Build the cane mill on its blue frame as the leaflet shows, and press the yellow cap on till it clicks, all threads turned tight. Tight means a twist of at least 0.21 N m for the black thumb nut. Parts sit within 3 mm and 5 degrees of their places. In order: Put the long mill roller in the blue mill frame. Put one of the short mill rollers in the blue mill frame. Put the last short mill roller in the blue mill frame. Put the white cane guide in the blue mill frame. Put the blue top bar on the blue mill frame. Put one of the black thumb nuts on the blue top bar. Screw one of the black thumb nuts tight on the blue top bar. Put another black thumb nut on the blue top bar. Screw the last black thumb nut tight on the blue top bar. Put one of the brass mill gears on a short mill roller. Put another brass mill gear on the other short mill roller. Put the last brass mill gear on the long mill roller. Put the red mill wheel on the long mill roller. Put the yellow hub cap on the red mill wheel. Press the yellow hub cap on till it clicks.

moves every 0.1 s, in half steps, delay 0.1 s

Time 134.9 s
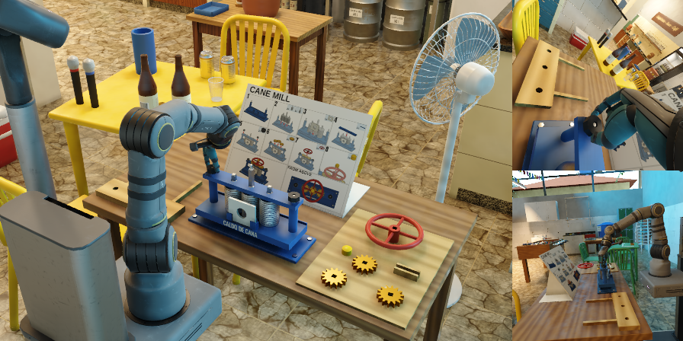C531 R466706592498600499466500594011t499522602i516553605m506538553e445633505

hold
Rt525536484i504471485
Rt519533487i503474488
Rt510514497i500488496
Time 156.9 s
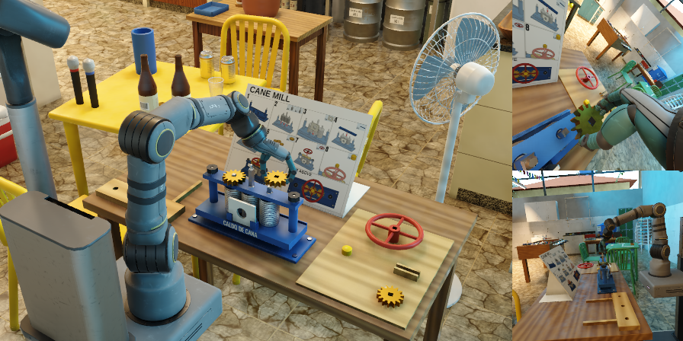C531 R509697564501600500598499479044t513509605i518567605m504566605e445632500

R483526520
R494516508
hold
hold
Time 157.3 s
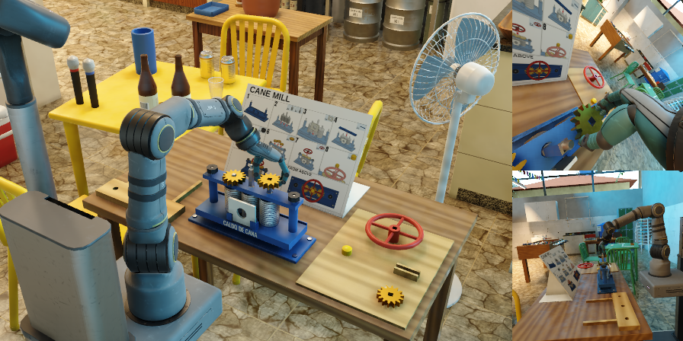C531 R506700567500600500598500480044t513509605i518567605m504566605e445632502

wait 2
R502500501503500499500
R503502499504500500500
R501504498
R501508498504500500500
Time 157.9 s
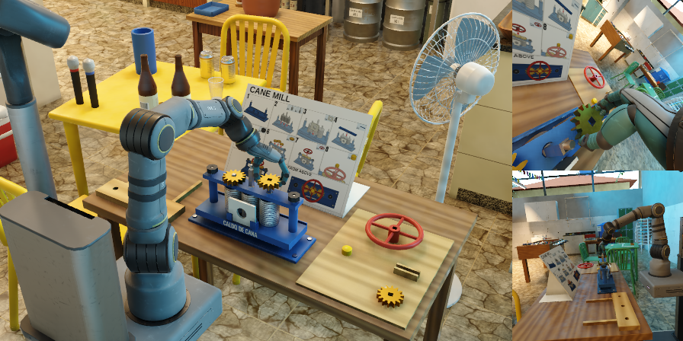C531 R506701567500600501598500480044t513509605i518567605m504566605e445632501

R501512498
R503514499
R503514499
R502514501
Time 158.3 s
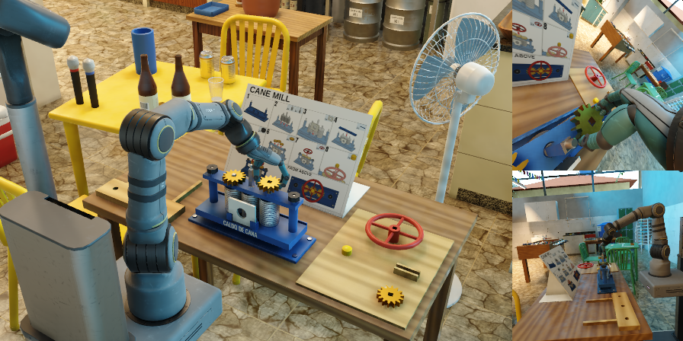C531 R506703566500600503598500480044t513509605i518567605m504566605e445632501

R500514500
R500514500
R500514500
R503512499
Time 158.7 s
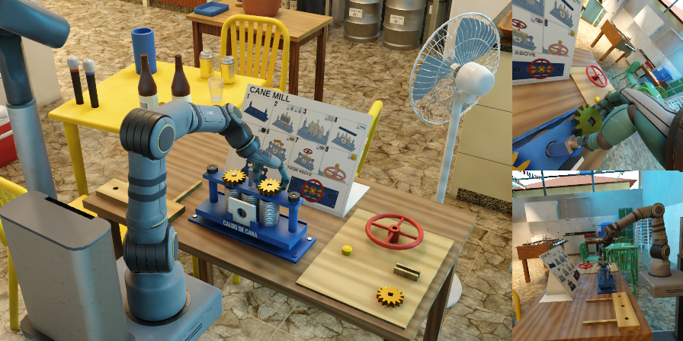C531 R506705566500600503598501480044t513509605i518567605m504566605e445632502

R503508499
hold
hold
R500500500
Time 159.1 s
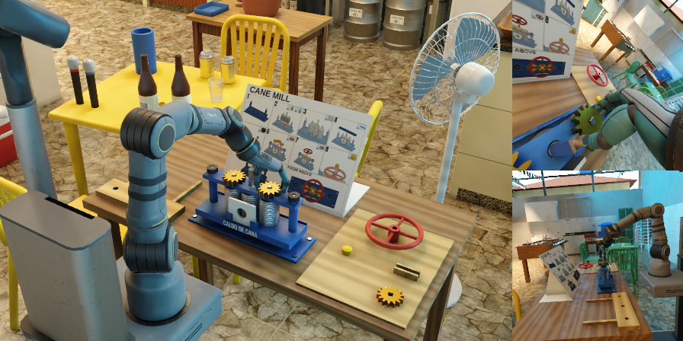C531 R506707566500600503598500480044t513509605i518567605m504566605e445632503

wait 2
R500502500500498500500t501519498i500490500m500492499
Rt500506501i500501502m500503501
Rt499489501i500513502m500516501
Rt500483499i500517500m500518500
Rt500481497i500516498m500519499
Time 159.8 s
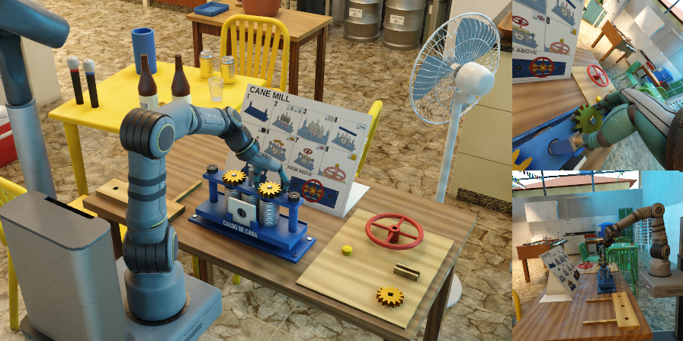C531 R506707566500600503598500481064t513501606i518578607m504578606e445632503

Rt500489498i500510498m500510499
R502496501
R503490499m499503499
R503474499499502502500t500501500i500501500
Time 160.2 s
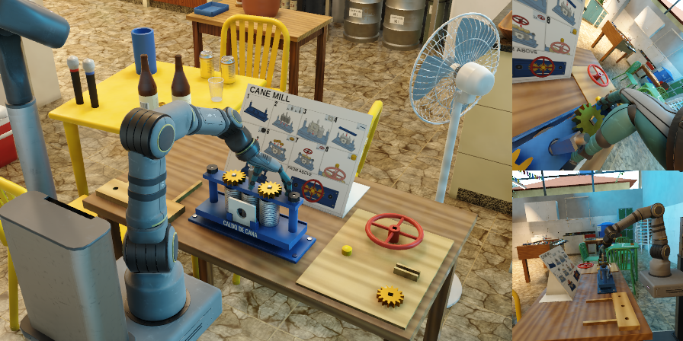C531 R506707567500600503598500481081t513490604i518587605m504587605e445632503

R506458497
R522452484500500500500
R540458467500496500500m500499500
R566474444500494500500
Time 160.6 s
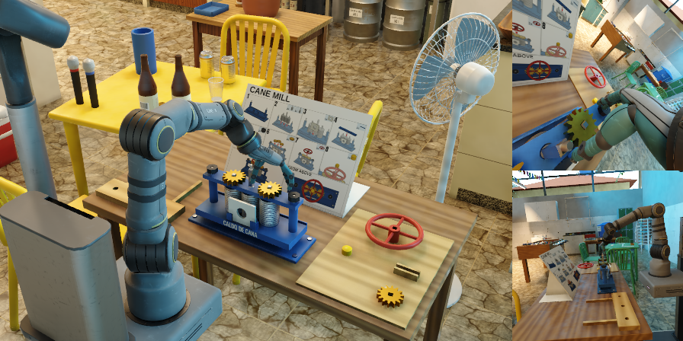C531 R509700564500600503598501481081t513491604i518587605m503588605e445632500

R587492426498492499500
R599506414498490499500
R604514410498490499500
R605520408498490499500
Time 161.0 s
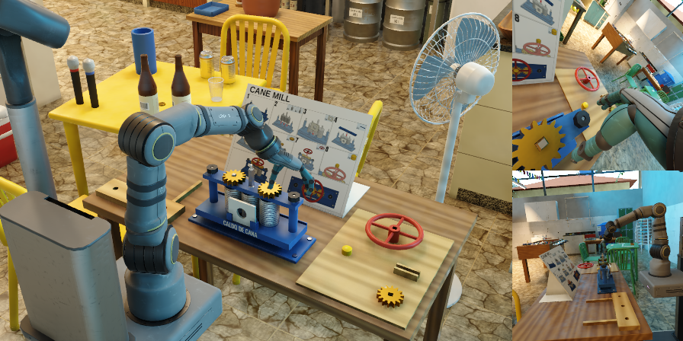C531 R522700552500600502599501486081t513491604i518587605m503588605e446632496

R607524409498490499500
R606532411498492499500
R603538412500492500500
R600544413500492500500
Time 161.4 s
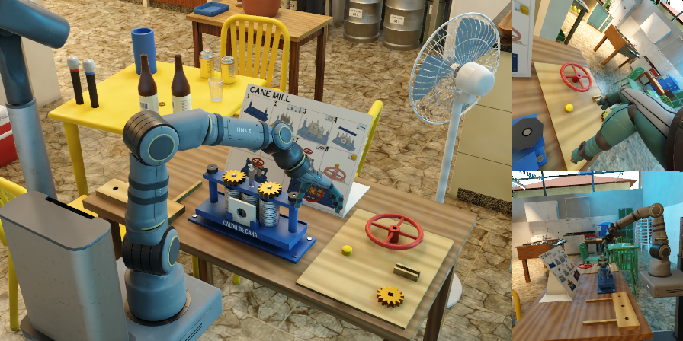C531 R539704538499600501600501491081t513491604i518587605m503588605e448632499

R600548413498490499500
R599554414499490497500
R598560416497492496500
R596564417499492497500
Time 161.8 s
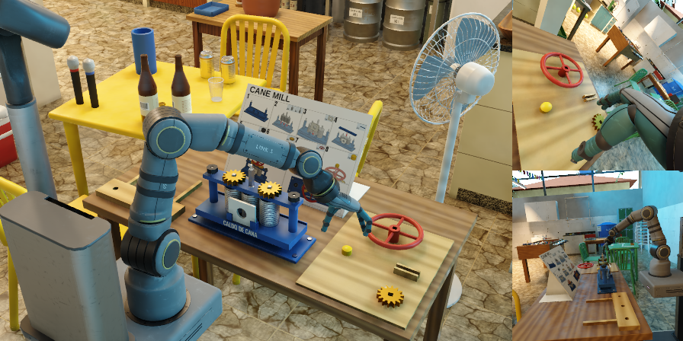C531 R554713524499600501600501496081t513491604i518587605m503588605e457635509

R595568419498492499500
R591568421498492499500
R587570426498492499500
R574568437501492498500
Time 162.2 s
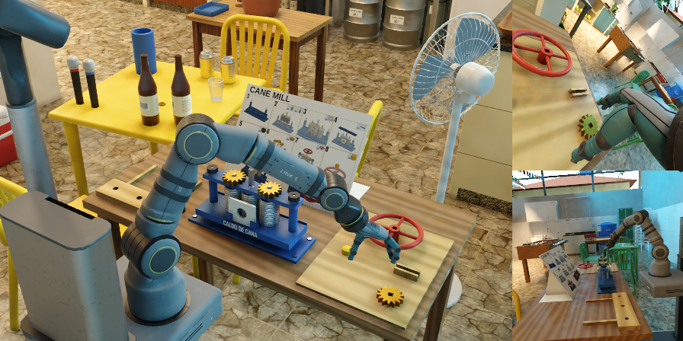C531 R568723511499600499600501500081t513491604i518587605m503588605e472641509

R557564451501494498500
R537554468
R521544482
hold
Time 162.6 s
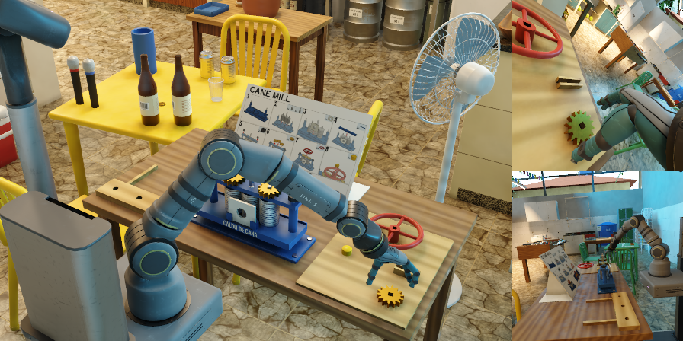C531 R576732504500600500600500502081t513491604i518587605m503588605e482647505

hold
R500504500
hold
hold
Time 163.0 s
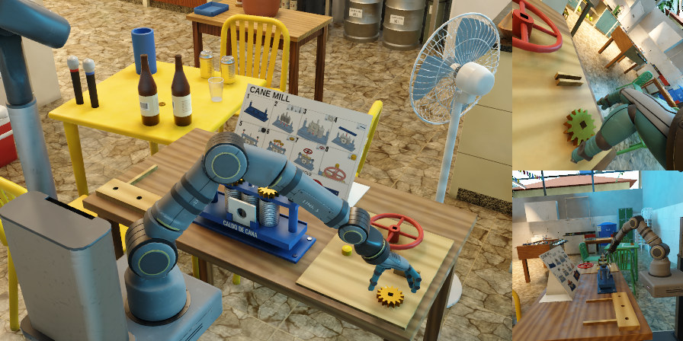C531 R576734504500600500600500503081t513491604i518587605m503588605e483647504

hold
hold
hold
R499498502
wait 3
R501514503t500506501i500498500m500497500
R501528503t500508501i500496500m500494500
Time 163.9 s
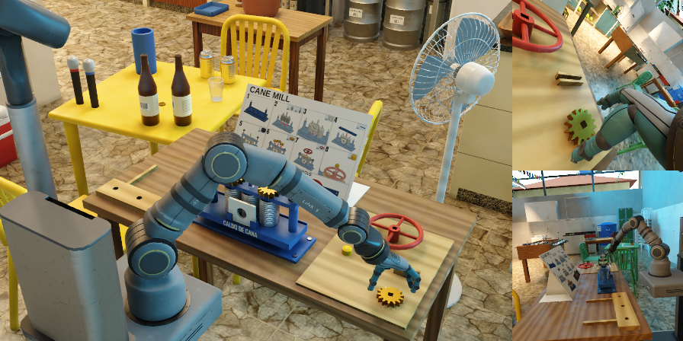C531 R576734504500600500600500502081t513492604i518586605m503587605e483647504

R501538503t500508501
R501538503t500506500i500500499m500494500
R500526500t500505500i500502499m500494501
Rt500504500i500503498m500494500
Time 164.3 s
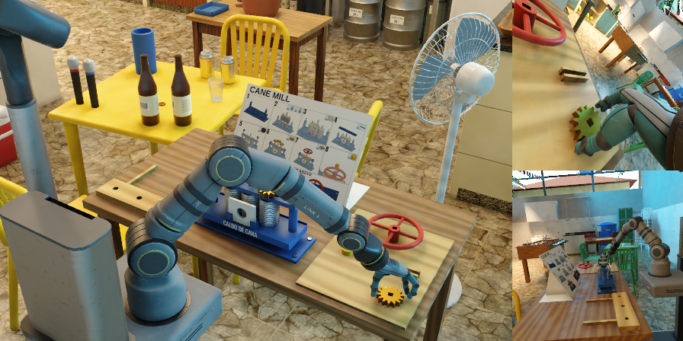C531 R576740504500600500600500502066t513501605i518579607m503580605e485649504

Rt500505500i500508498m500495500
Rt500505500m500495500
Rt500505500m500495500
Rt500504500m500495500
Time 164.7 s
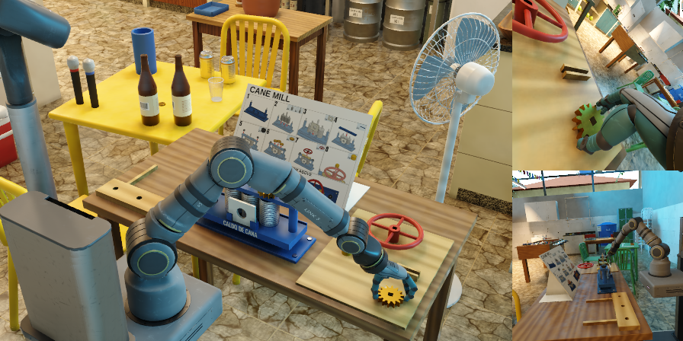C531 R576741504500600500600500503061t513506605i518586605m503573605e485650504

Rt500499500m500495500
Rt500499500m500495500
Rm500495500
Rt500504500i500497501m500499500
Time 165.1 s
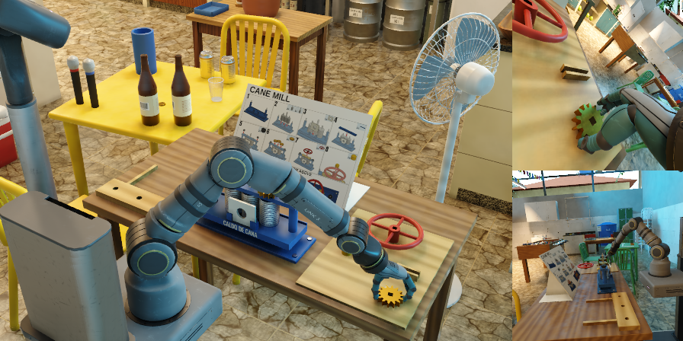C531 R576741504500600500600500503059t512506605i518587605m503569605e485650504

Rt501512499i500492502m500498499
Rt501519498i500488503m500496499
Rt501519498i500489502m500494499
Ri500491501m500490498
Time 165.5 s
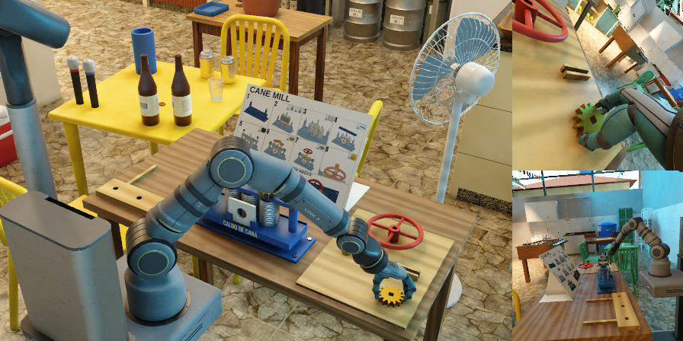C531 R576741504500600500600500503048t513513604i518577607m503571605e485650504

Ri500493500m501487497
Rt500515497m501486497
R498488504500498500500t499516497
R494472508500496500500
R481450519500490500500
